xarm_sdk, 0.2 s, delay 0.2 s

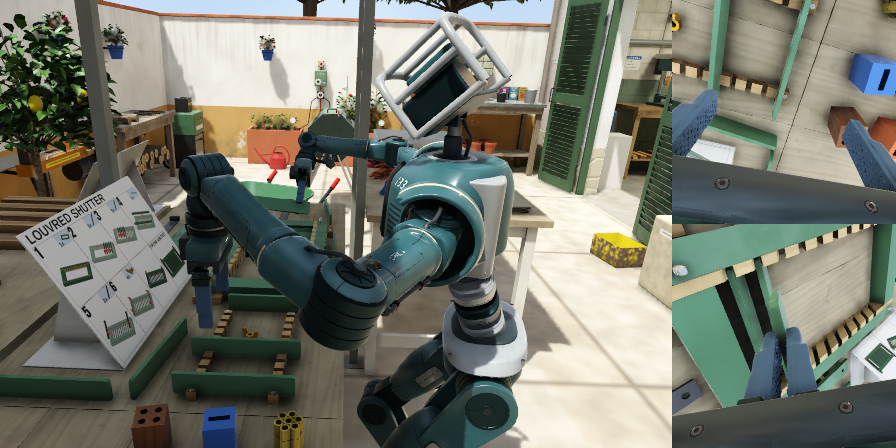R 483 -374 126, -7 64 -76, -20 74 64, 7. L 375 383 186, 0 0 -100, -27 96 0, 110. Base. Camera 25 1000 569, 22 -91 -34, -97 -25 3
right.set_servo_cartesian([483.1, -374.4, 125.9, 140.0, 4.4, -168.7])
right.set_gripper_position(52)
left.set_servo_cartesian([375.1, 382.7, 186.1, -180.0, -0.2, -164.5])
left.set_gripper_position(850)
base.move(0.0, 0.0, 0.0)

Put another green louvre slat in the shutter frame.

right.set_servo_cartesian([483.0, -374.6, 126.1, 139.9, 4.5, -168.7])
right.set_gripper_position(0)
left.set_servo_cartesian([374.8, 382.5, 186.4, -180.0, -0.1, -164.5])
base.move(-11.4, 36.6, -1.4)
